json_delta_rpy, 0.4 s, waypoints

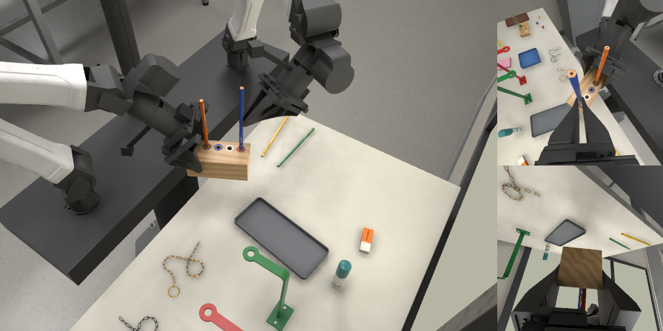R 247 -109 169, 66 34 -67, -47 88 -1, 60. L 326 -49 278, -29 -62 -73, -91 41 2, 7. Camera 636 -504 829, -34 52 -78, 83 56 1

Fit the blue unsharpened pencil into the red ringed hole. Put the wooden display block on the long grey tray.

{"right": {"position": {"x": 0.9, "y": 0.4, "z": -1.0}, "rotation": {"roll": -0.1, "pitch": 0.1, "yaw": 0.1}, "grip": 0.66}, "left": {"position": {"x": -0.4, "y": -0.2, "z": -5.7}, "grip": 0.00}}
